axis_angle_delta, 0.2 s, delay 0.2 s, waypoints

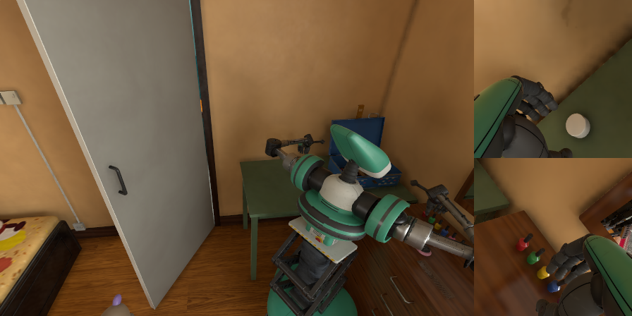R 489 -267 165, 6 -1 -100, 99 -13 6, 35, tips 15 21 124, 21 71 125, 4 72 125, -13 72 121, -28 74 110. L 532 566 79, 1 3 -100, -65 -76 -3, 53, tips 15 -13 124, 21 -81 125, 3 -82 125, -13 -82 122, -28 -84 109. Base. Camera -808 -403 1080, 49 68 -54, 80 -60 -3

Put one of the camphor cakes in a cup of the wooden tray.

right position: 0.0 0.0 0.0; rotation: -0.11 -0.07 0.99 0.7; gripper: 3.6; thumb: 0.0 0.0 0.0; index: 0.0 0.1 0.1; middle: 0.0 -0.1 0.0; ring: 0.0 0.0 0.0
left position: 1.6 0.4 -3.8; rotation: 0.25 -0.49 0.84 0.1; gripper: 5.3; thumb: 0.0 0.0 0.0; index: 0.0 0.0 0.0; middle: 0.0 0.0 0.0; ring: 0.0 0.1 0.0; little: 0.0 0.0 0.0
base: 0.0 0.0 0.0
